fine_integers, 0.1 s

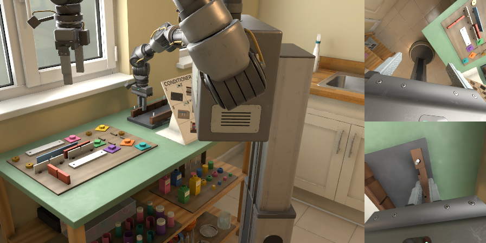R 354 -782 54, 1 1 -100, 77 -64 0, 17. L 455 35 452, 0 0 -100, 0 -100 0, 110. Base. Camera 195 936 693, -3 -92 -38, -100 2 2
35379,-78154,5432,-28435,-13278,-124,1711,45518,3539,45168,31413,2,2,11000,0,0,0

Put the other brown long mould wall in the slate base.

35462,-78284,5315,-28435,-13278,-126,3211,45576,3474,45146,31418,2,-7,11000,0,0,0
